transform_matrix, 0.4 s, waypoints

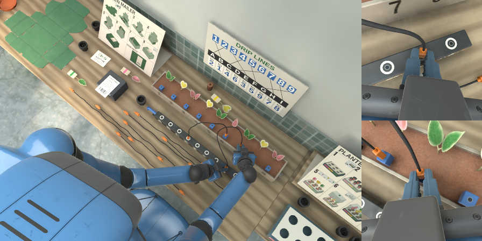R 636 -137 105, 57 43 -70, 59 -80 0, 11. L 517 -133 55, 62 -35 -70, -49 -87 0, 11. Base. Camera 151 -167 1510, 27 23 -94, 64 -77 0
right matrix: 0.566 0.594 0.572 0.636 0.415 -0.804 0.425 -0.137 0.712 -0.003 -0.702 0.105; gripper: 0.011
left matrix: 0.611 -0.495 0.618 0.517 -0.351 -0.869 -0.348 -0.133 0.710 -0.004 -0.705 0.055; gripper: 0.011
base: 0.000 0.000 0.000

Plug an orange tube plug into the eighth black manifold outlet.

right matrix: 0.566 0.595 0.571 0.635 0.415 -0.804 0.425 -0.136 0.712 -0.004 -0.702 0.107; gripper: 0.028
left matrix: 0.611 -0.495 0.618 0.516 -0.351 -0.869 -0.348 -0.132 0.709 -0.004 -0.705 0.056; gripper: 0.028
